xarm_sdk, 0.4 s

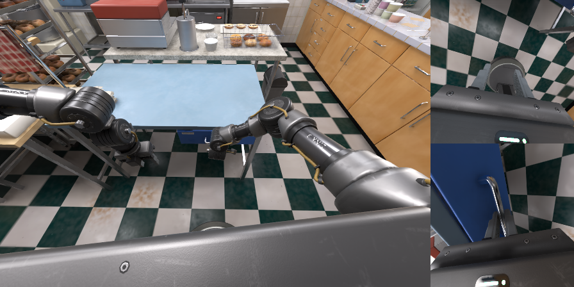R 615 -68 740, 73 -8 -68, -68 7 -73, 12. L 415 227 917, 9 -8 -99, 0 -100 8, 50. Base. Head -6 54. Camera 120 -7 1423, 58 -6 -81, -10 -100 0
right.set_servo_cartesian([614.5, -68.1, 740.3, -132.8, -0.2, -96.1])
right.set_gripper_position(91)
left.set_servo_cartesian([415.5, 227.0, 917.4, 175.1, -5.0, 0.4])
left.set_gripper_position(384)
base.move(0.0, 0.0, 0.0)
head.move(-5.7, 54.3)

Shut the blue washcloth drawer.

right.set_servo_cartesian([628.2, -69.3, 741.0, -132.1, 0.0, -96.4])
right.set_gripper_position(1)
left.set_servo_cartesian([417.0, 227.3, 916.5, 175.1, -4.9, 0.4])
base.move(-0.2, 0.0, 0.0)
